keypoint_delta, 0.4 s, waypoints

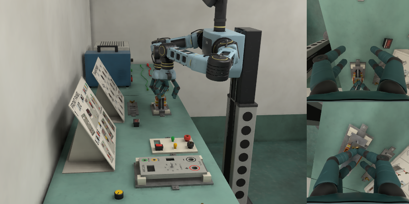R 39 522 1756, 0 100 0, -83 0 -55, 0, tips 18 -8 129, 19 6 129, -19 13 130, -19 -12 131. L 69 474 1555, 0 100 0, -100 0 -9, 55, tips 19 36 131, 19 -35 131, -19 -35 131, -19 36 131. Base. Camera 635, 0 31 95, 100 -1 0

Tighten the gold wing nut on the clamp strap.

R505502504510499497491499503t500495501i500505502m500500500r500500500 L500500500495500500504500501t500500500i500500500m500500500r500501500 B500500500
